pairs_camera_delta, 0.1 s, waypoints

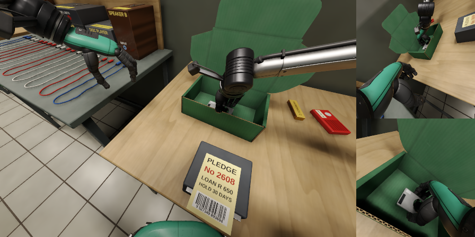R 153 -38 443, -1 66 76, 48 -66 58, 52, tips 16 13 124, 21 80 125, 4 80 125, -13 80 122, -27 77 109. L -174 -112 352, 7 60 80, -93 34 -17, 62, tips 15 -8 125, 21 -85 125, 4 -85 125, -12 -86 121, -27 -88 110. Base. Head 0 30. Camera 335, 0 -65 -76

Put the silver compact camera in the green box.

R: position x=+0 y=+1 z=+0 rotation rx=+0.1 ry=+0.5 rz=+0.6 grip=+2 thumb thumb_x=+0 thumb_y=-2 thumb_z=+0 index index_x=+0 index_y=+2 index_z=+0 middle middle_x=+0 middle_y=+2 middle_z=+0 ring ring_x=+0 ring_y=+2 ring_z=+0 little little_x=+0 little_y=+2 little_z=+0 | L: position x=+0 y=-1 z=+0 grip=+1 thumb thumb_x=+0 thumb_y=-1 thumb_z=+0 index index_x=+0 index_y=+0 index_z=+0 middle middle_x=+0 middle_y=+0 middle_z=+0 ring ring_x=+0 ring_y=+0 ring_z=+0 little little_x=+0 little_y=+0 little_z=+0 | base forward=+0 left=+0 turn_left=+0.0 | head pan=-0.3 tilt=-0.4
